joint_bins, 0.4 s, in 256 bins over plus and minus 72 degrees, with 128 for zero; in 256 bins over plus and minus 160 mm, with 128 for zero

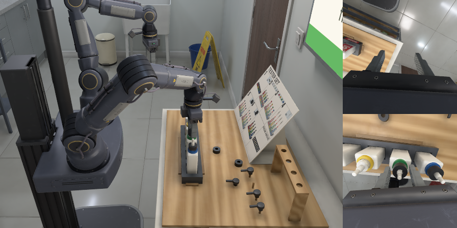R joints 1 38 30 96 -40 66 -139, 464 -88 168, 0 0 -100, 10 -100 0, 42. L joints -9 -8 -15 108 -22 78 12, 320 329 295, 0 0 -100, -23 97 0, 67. Torso joints 538. Base. Camera 292 -1119 907, 7 84 -53, 100 -9 0

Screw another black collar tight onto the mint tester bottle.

128 128 128 128 128 128 128 38 128 128 128 128 128 128 128 156 128 128 128 128
